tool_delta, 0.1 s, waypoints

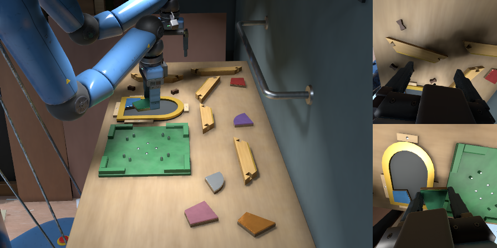R -111 584 1127, -4 100 8, 32 8 -94, 58. L -63 557 1438, 0 100 0, 100 0 2, 94. Base. Camera 668, -1 51 86, 100 1 0

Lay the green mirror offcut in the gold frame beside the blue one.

R514468503500495511491 L499500500499500500500 B500500500
